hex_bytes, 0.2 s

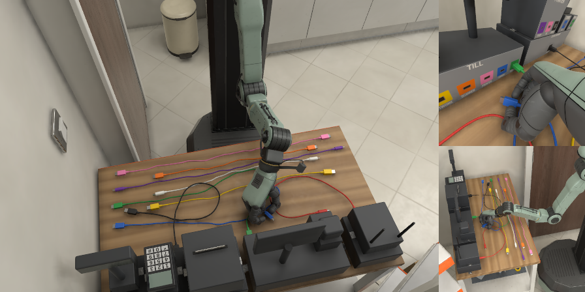R 137 1111 453, 27 91 -31, -77 0 -64, 9, tips 22 36 128, 23 77 130, 8 53 90, -14 48 79. Base. Camera 1108, -1 84 55, 100 2 0

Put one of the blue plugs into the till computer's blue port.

7FE8037FD800800800EF580581E8038077D9802800800800800800800800800800
